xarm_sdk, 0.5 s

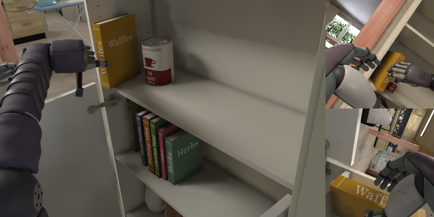R 599 -190 441, 84 -39 -38, 41 91 -2, 47, tips 15 11 140, 21 73 141, 4 73 141, -13 73 136, -28 76 120. L 501 56 421, -13 -99 -4, -90 14 -42, 114, tips 15 24 137, 21 -109 141, 4 -109 141, -13 -110 136, -28 -111 118. Camera -274 -501 753, 87 12 -48, 10 -99 -7
right.set_servo_cartesian([599.0, -189.6, 440.6, -177.3, 67.8, 158.2])
right.set_gripper_position(351)
right.move_thumb(14.9, 10.7, 139.7)
right.move_index(21.2, 72.9, 140.9)
right.move_middle(4.1, 72.9, 140.7)
right.move_ring(-12.7, 73.3, 136.0)
right.move_little(-28.0, 76.2, 120.4)
left.set_servo_cartesian([500.9, 56.2, 421.3, -95.6, -64.9, 177.4])
left.set_gripper_position(850)
left.move_thumb(15.0, 24.4, 137.4)
left.move_index(21.1, -109.3, 140.6)
left.move_middle(4.0, -109.3, 140.5)
left.move_ring(-12.6, -110.0, 135.9)
left.move_little(-28.0, -111.1, 118.1)

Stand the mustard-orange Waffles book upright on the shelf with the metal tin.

right.set_servo_cartesian([625.7, -219.3, 419.2, -179.7, 65.0, 159.7])
right.move_thumb(15.0, 10.3, 139.7)
right.move_index(21.2, 73.4, 140.8)
right.move_middle(4.1, 73.0, 140.7)
right.move_little(-28.0, 76.3, 120.4)
left.set_servo_cartesian([500.7, 55.5, 421.5, -95.6, -64.8, 177.6])
